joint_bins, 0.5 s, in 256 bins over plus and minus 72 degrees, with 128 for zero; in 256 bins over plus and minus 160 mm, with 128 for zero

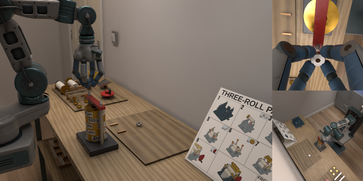R joints -31 42 -24 126 -1 78 -151, 411 46 251, 0 0 -100, -77 63 0, 19, tips 0 -18 158, 19 0 158, 0 20 158, -20 0 157. Torso joints 592. Base. Camera 77 -904 562, 48 82 -33, 87 -50 1

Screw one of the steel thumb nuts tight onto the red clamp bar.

128 128 129 135 128 120 128 7 128 128 128 128 128 128 128 128 128 128 128 128 128 128 128 128
